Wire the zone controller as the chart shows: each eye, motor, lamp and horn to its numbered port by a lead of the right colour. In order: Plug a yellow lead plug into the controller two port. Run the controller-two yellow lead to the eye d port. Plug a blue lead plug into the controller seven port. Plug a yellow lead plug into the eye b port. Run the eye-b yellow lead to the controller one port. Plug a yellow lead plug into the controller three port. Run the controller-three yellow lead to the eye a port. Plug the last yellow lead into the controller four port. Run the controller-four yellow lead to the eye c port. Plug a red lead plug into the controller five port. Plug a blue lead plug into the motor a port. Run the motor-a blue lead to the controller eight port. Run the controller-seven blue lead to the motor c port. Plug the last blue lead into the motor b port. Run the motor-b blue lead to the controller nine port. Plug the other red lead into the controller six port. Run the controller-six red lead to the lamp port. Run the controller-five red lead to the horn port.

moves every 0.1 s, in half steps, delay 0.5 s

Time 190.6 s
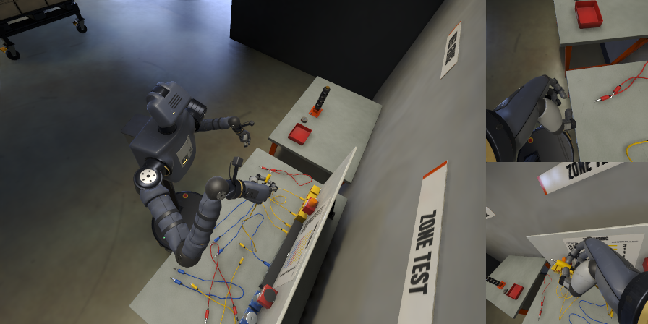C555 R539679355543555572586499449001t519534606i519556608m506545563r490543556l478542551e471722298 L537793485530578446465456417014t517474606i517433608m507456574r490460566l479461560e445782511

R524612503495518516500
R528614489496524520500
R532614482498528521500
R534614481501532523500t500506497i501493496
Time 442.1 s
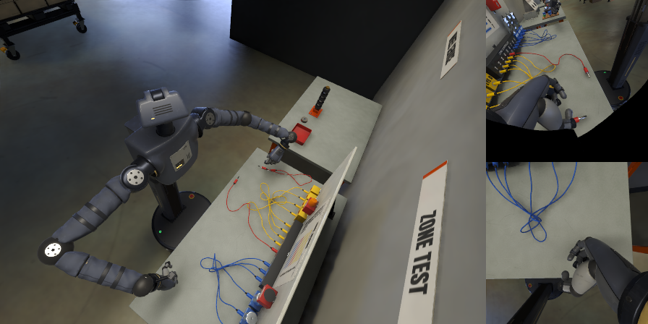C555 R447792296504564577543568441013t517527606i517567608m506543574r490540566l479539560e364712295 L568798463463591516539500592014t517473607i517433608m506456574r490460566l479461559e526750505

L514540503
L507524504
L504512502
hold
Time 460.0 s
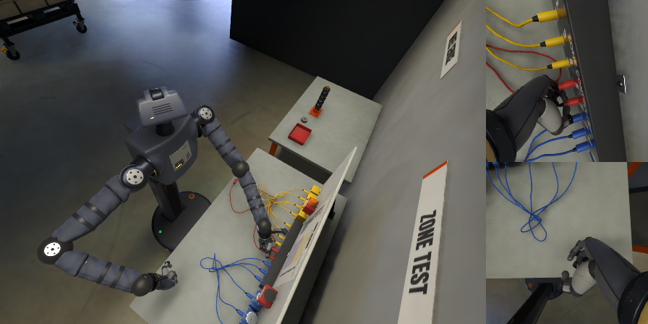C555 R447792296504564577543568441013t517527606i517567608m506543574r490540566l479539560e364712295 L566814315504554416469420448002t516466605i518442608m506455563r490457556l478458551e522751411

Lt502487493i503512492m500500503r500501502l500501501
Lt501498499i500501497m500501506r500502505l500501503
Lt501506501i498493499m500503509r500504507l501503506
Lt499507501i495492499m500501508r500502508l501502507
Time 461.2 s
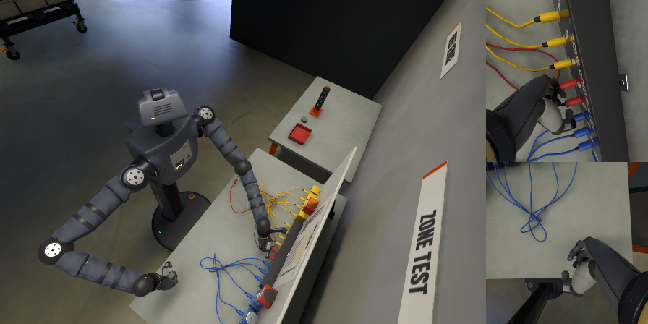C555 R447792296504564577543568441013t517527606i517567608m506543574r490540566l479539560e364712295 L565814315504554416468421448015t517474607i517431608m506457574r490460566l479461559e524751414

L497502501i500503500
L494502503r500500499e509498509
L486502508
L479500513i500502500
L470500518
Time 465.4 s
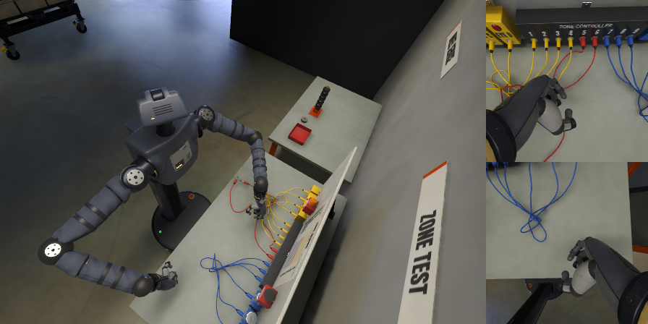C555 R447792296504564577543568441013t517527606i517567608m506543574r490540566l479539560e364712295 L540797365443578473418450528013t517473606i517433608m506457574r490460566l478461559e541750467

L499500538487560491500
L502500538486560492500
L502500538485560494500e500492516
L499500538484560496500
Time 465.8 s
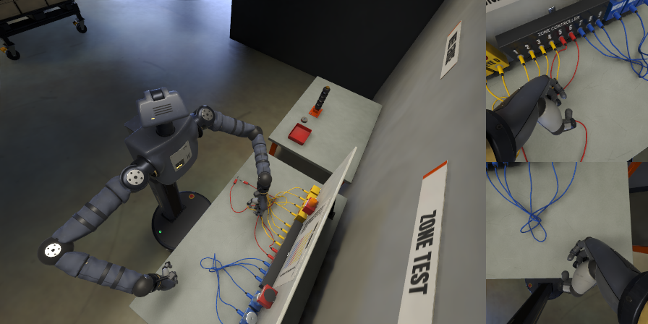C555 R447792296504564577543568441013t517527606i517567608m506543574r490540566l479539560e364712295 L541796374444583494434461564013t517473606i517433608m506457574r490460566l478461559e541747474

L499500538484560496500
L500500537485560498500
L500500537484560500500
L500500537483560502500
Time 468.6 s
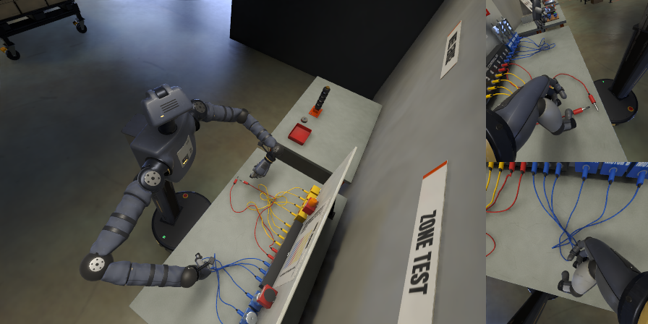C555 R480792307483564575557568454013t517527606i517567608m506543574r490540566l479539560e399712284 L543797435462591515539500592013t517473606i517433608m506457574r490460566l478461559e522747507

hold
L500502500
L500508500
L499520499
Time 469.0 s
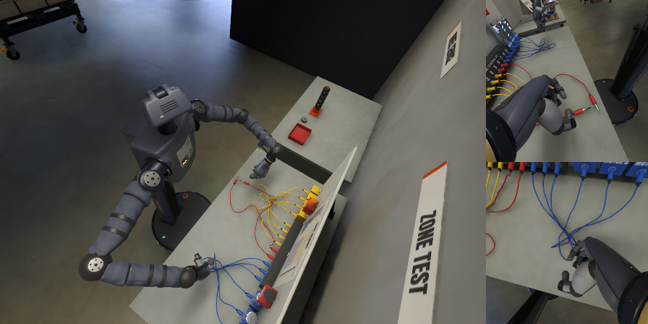C555 R479792307484564575557568454013t517527606i517567608m506543574r490540566l479539560e399712284 L543797434463591516539500592013t517473606i517433608m506457574r490460566l478461559e522747506

L499536499
L501552499
L501562499
L500562497
L500554497
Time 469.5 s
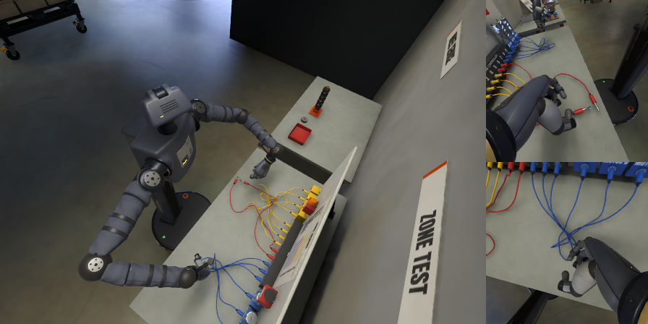C555 R479792307484564575557568454013t517527606i517567608m506543574r490540566l479539560e399712284 L543797434463591516539500592013t517473606i517433608m506457574r490460566l478461559e522748506

L500540497
L500524500
L499512501
L500504500
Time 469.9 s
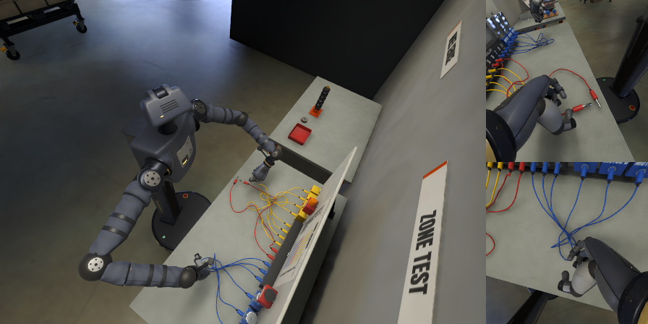C555 R479792307484564575557568454013t517527606i517567608m506543574r490540566l479539560e399712284 L543807434462591516539500592013t517473606i517433608m506457574r490460566l478461559e521752503

L500502500500502500500
hold
hold
L494506497
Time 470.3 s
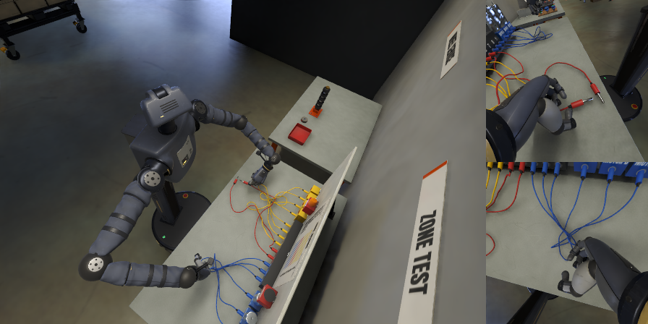C555 R479792307484564575557568454013t517527606i517567608m506543574r490540566l479539560e399712284 L543817433462591516539500592013t517473606i517433608m506457574r490460566l478461559e520755500

L486516497
L479528496501502499500
L477536495
L483536495500502500500
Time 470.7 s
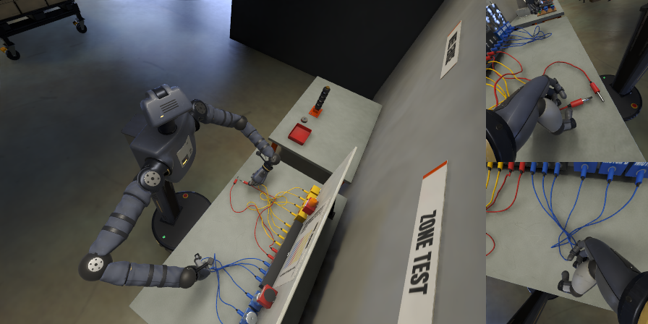C555 R479792307484564575557568454013t517527606i517567608m506543574r490540566l479539560e399712284 L543817433462591516540500592013t517473606i517433608m506457574r490460566l478461559e520755500

L493532499
L497524500
L499516501
L500508500
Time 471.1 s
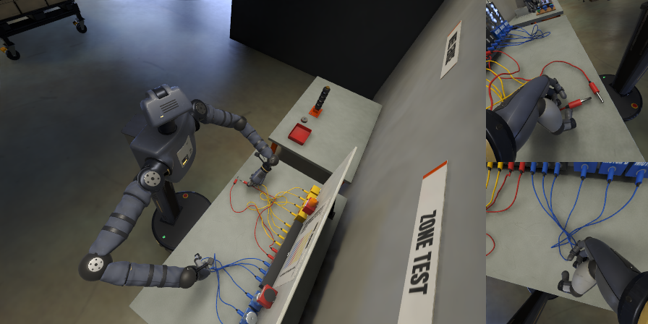C555 R479792307484564575557568454013t517527606i517567608m506543574r490540566l479539560e399712284 L541821433463591517540500591013t517473606i517433608m506457574r490460566l478461559e519757500

Le504494501
L500500500
hold
Lt500496500i500504500
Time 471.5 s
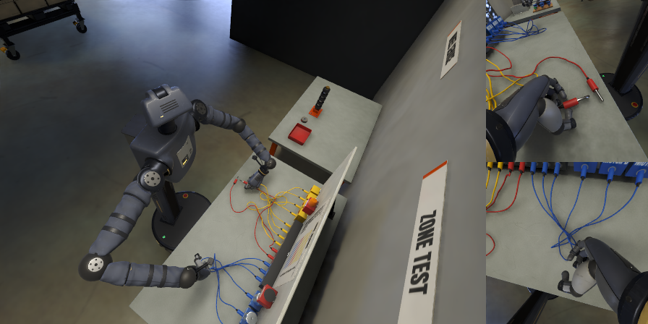C555 R479792307484564575557568454013t517527606i517567608m506543574r490540566l479539560e399712284 L538827432463591517541500591013t517473606i517433608m506457574r490460566l478461559e518760498

Lt500495500i500505500
hold
Li501505500
Li501505500
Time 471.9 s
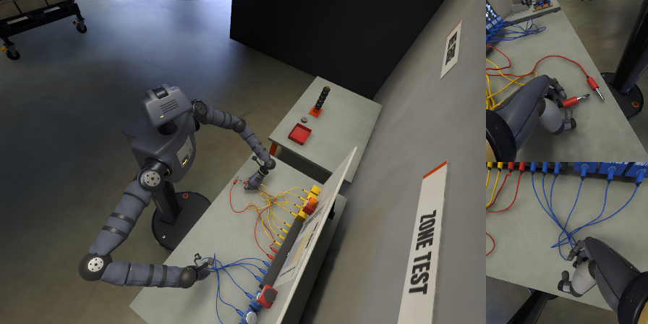C555 R479792307484564575557568454013t517527606i517567608m506543574r490540566l479539560e399712284 L538828432463591517541499591013t517473606i517433608m506457574r490460566l478461559e518759498

Lt501499500i501505500
Lt500501499i500502499
Lt501495498i501505497m500500498r500500498l501499499
Lt501491495i502508494m500500497r500500497l501500497
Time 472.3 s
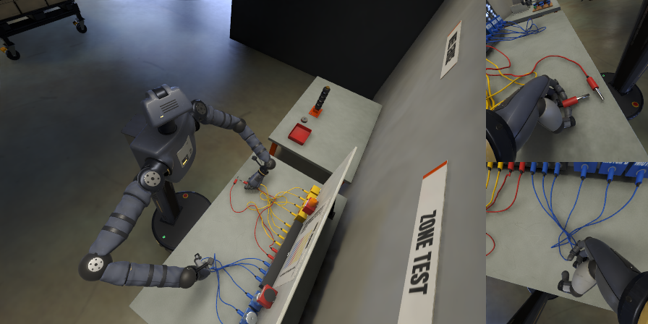C555 R479792307484564575557568454013t517527606i517567608m506543574r490540566l479539560e399712284 L538828432463591517541500591007t517469606i518437608m506457574r490460566l478461559e518759498

Lt501489495i502509494m500500497l501500497
Lt501489495i501511495m500500497r500500497l501500497
Lt501490496m500500497r500500497l501500497
Lm500500497r500500497
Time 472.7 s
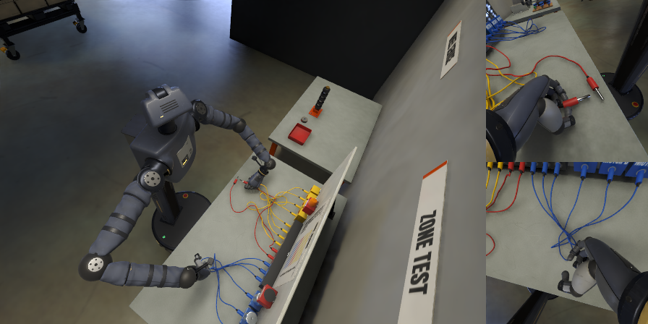C555 R479792307484564575557568454013t517527606i517567608m506543574r490540566l479539560e399712284 L538828432463591517541500591005t518469606i518441608m506457574r490460566l478461559e518759498

Li502511494m500500497r500500497l500500498
hold
L500498500m500500497r500499497l500499498
L500492500
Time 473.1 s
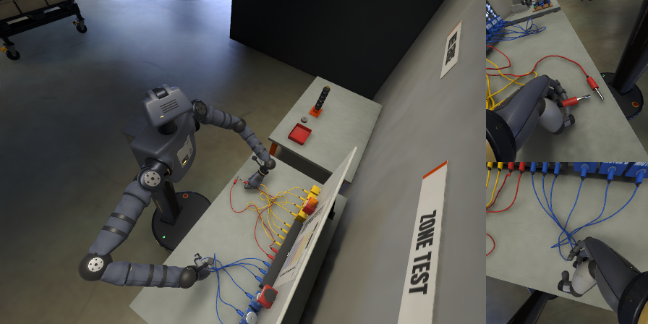C555 R479792307484564575557568454013t517527606i517567608m506543574r490540566l479539560e399712284 L538828432463591517541500591002t518466605i519442607m506457571r490460563l479461556e518759498

L500484500m500500497
L503472497501496499500m500499498r500499498l500499499
L507460496501488499500
L514450491506478497500
L520444486510466498500m500499499r499498499l500499499
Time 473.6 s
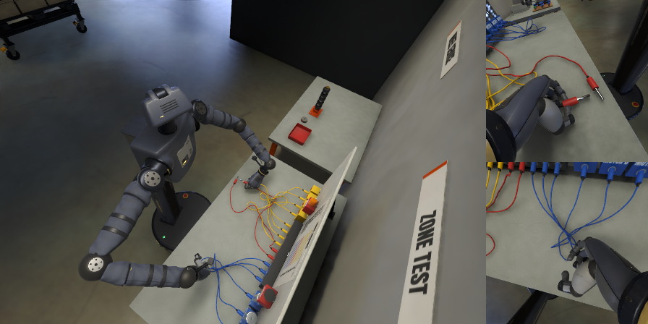C555 R479792307484564575557568454013t517527606i517567608m506543574r490540566l479539560e399712284 L538828432463591517541500591002t518466606i518441608m507457567r490460559l479461553e518759498

L527442478514454500500
L531444474516446501500
L534444474516442501500
L534444474516442501500
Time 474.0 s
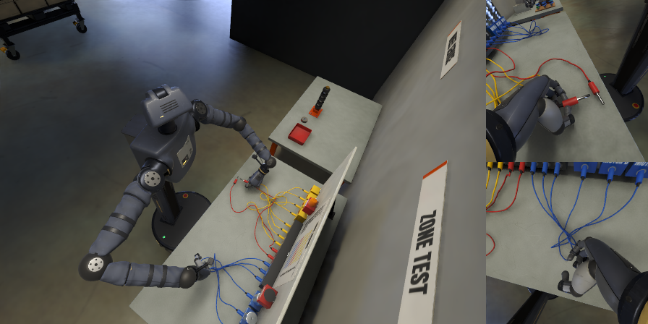C555 R479792307484564575557568454013t517527606i517567608m506543574r490540566l479539560e399712284 L539823432463592516538499593003t518466606i518441608m507456564r490459557l479459551e519757501

L534448474516442504500
L533452471516442507500e517470500
L533460471516442507500
L534468474516442510500
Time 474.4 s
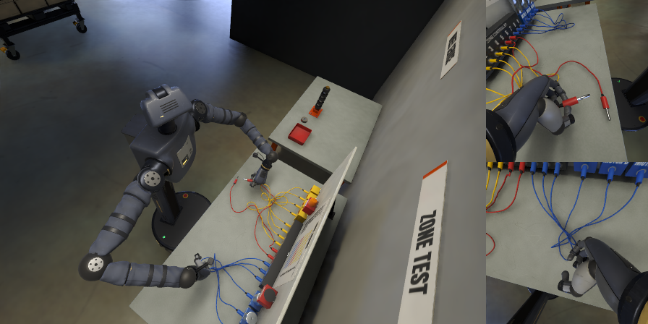C555 R479792307484564575557568454013t517527606i517567608m506543574r490540566l479539560e399712284 L544811427459590513507489599003t518466606i518441608m507455563r490457556l478458551e520753505

L532476473513440513500
L532480473513440513500
L532482473510442513500
L532484473509442514500
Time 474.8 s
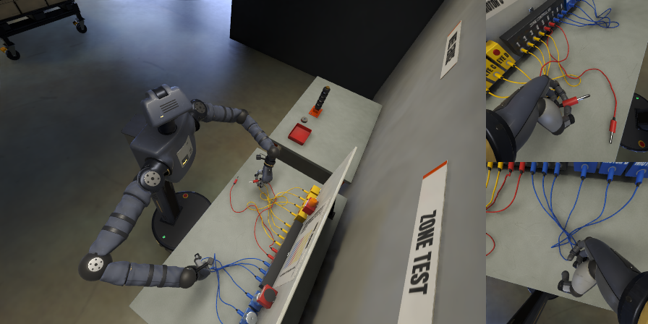C555 R479792307484564575557568454013t517527606i517567608m506543574r490540566l479539560e399712284 L551800421453588504466477591003t518466606i518441608m507455563r490457556l478458551e522747507

L532484473507442515500
L532484473507442515500
L532484473506442517500
L532482473503440517500
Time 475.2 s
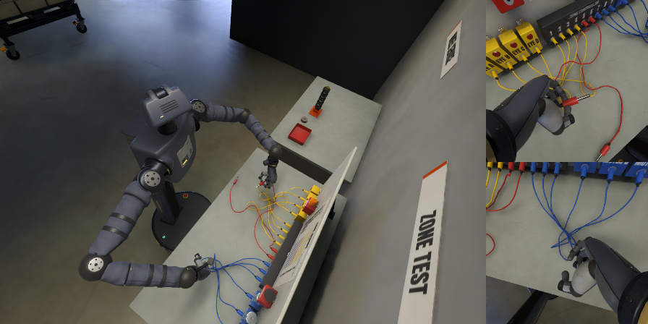C555 R479792307484564575557568454013t517527606i517567608m506543574r490540566l479539560e399712284 L558794415447584491434465566003t518466606i518441608m507455563r490457556l478458551e525744503

L531482471500440517500e512490473
L529482473497442517500
L526480476497442517500
L521478476497442517500
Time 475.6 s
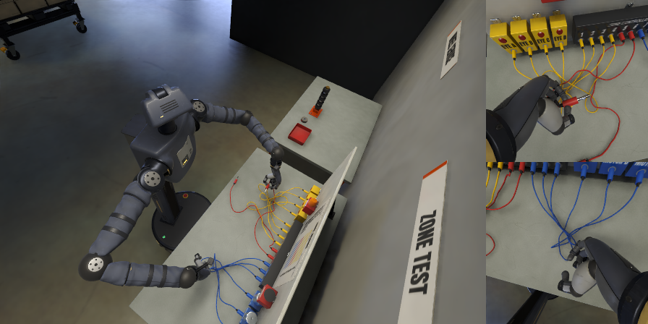C555 R479792307484564575557568454013t517527606i517567608m506543574r490540566l479539560e399712284 L565790408445579473417453531003t518466606i518441608m507455563r490457556l478458551e528743498

L521472476496442516500
L517472477493442516500
L515470479492442514500
L515470479490442516500
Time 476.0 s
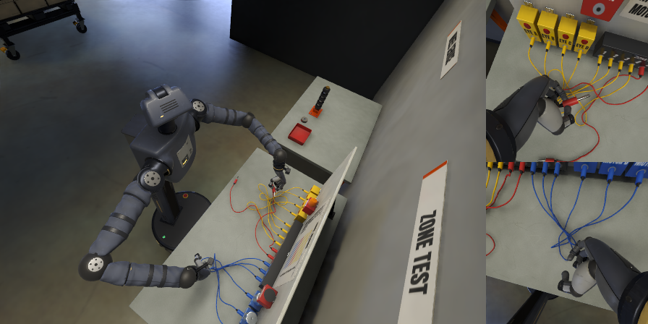C555 R479792307484564575557568454013t517527606i517567608m506543574r490540566l479539560e399712284 L572786401452572451419442495003t518466606i518441608m507455563r490457556l478458551e530741492

L517474477490444513500e507494482
L519480477490448510500
L525488477490460507500
L528496477493472507500
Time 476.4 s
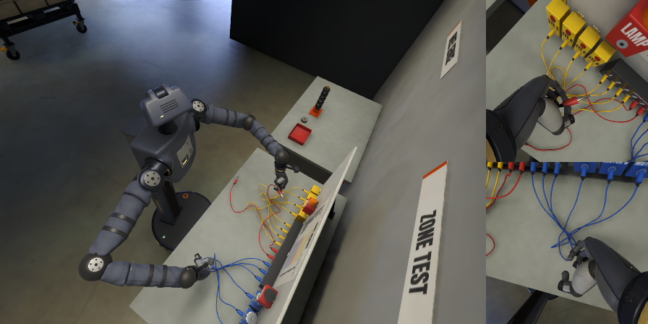C555 R479792307484564575557568454013t517527606i517567608m506543574r490540566l479539560e399712284 L577780395469566431435432465003t518466606i518441608m507455563r490457556l478458551e532741488

L528502480496484504500
L524506484
L515506490499498499500
L508502494
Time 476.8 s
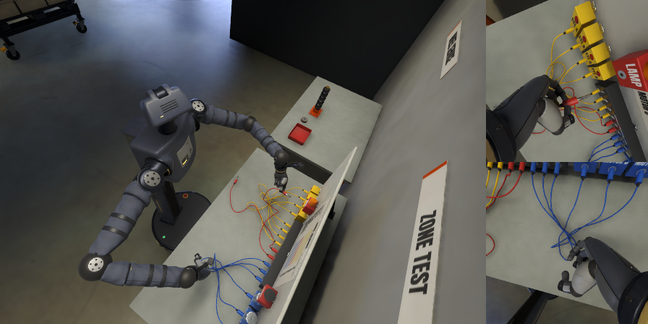C555 R479792307484564575557568454013t517527606i517567608m506543574r490540566l479539560e399712284 L581775390494558419460424448003t518466606i518441608m507455563r490457556l478458551e533741484

hold
hold
hold
hold
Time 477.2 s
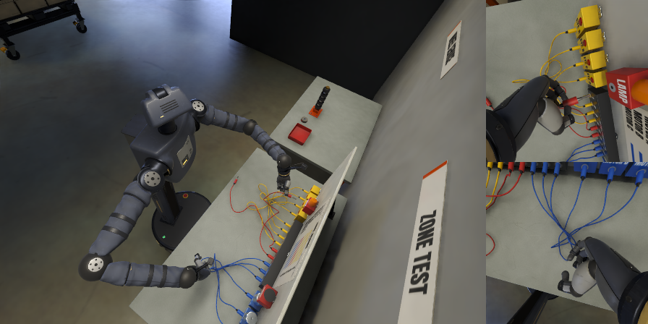C555 R479792307484564575557568454013t517527606i517567608m506543574r490540566l479539560e399712284 L587775386503555417470421446003t518466606i518441608m507455563r490457556l478458551e533741477

Lt500491496i502512493
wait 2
L507498498501502501500
L514498494501504501500
L521498490501506501500
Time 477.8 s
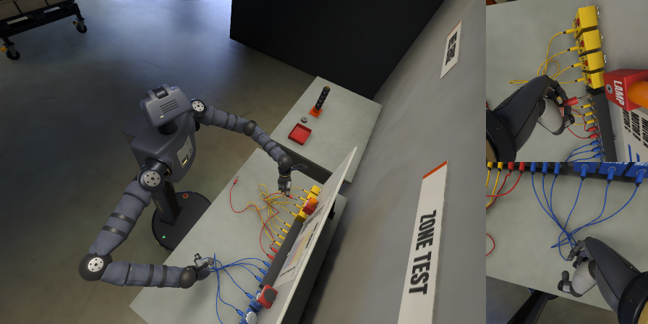C555 R479792307484564575557568454013t517527606i517567608m506543574r490540566l479539560e399712284 L589775385504555417470421446003t518466606i518441608m507455563r490457556l478458551e533741476

L528498488503506503500
L531496485501506504500
L531496485500506503500
L527498487501506501500
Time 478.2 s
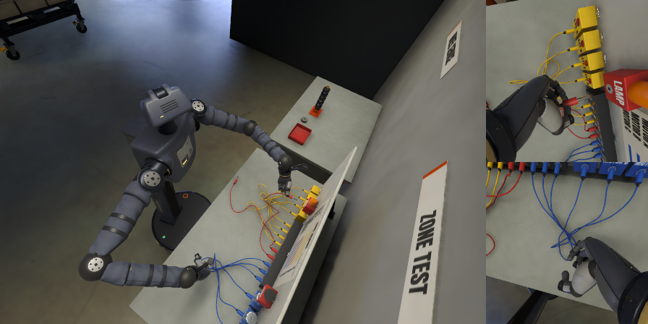C555 R479792307484564575557568454013t517527606i517567608m506543574r490540566l479539560e399712284 L589775385504555417470421446003t517466606i518441608m507455563r490457556l478458551e534741476

L522498491
L515500493
L510500496
L503498497
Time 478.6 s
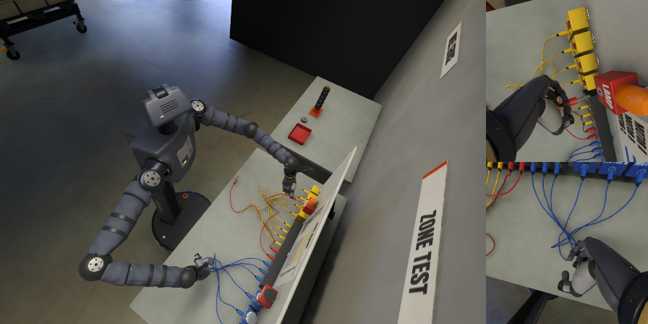C555 R479792307484564575557568454013t517527606i517567608m506543574r490540566l479539560e399712284 L594775382499556417469421447003t517466606i518441608m507455563r490457556l478458551e535738469

hold
hold
hold
hold
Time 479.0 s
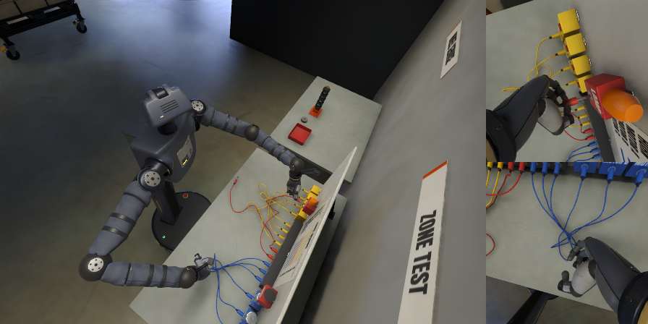C555 R479792307484564575557568454013t517527606i517567608m506543574r490540566l479539560e399712284 L599775380496557418468421447003t517466606i518441608m507455563r490457556l478458551e535735462

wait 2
L504500499t502486493i504516489
L508500494t502485492i504517488
L513498490t502483492i504519488
L517498488
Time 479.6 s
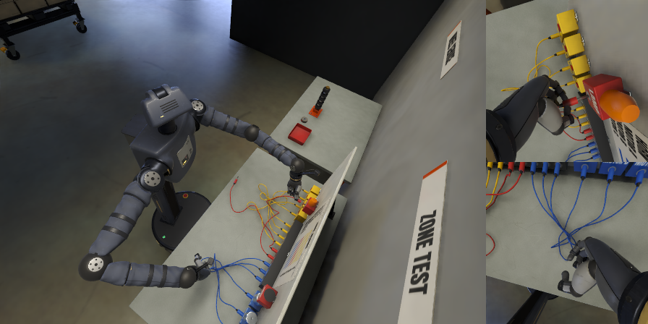C555 R479792307484564575557568454013t517527606i517567608m506543574r490540566l479539560e399712284 L600774379496557418468421447003t517466606i518441608m507455563r490457556l478458551e535735461

L518496487i504518489
L518494484t503483491
L520496483i504518488
L522496483
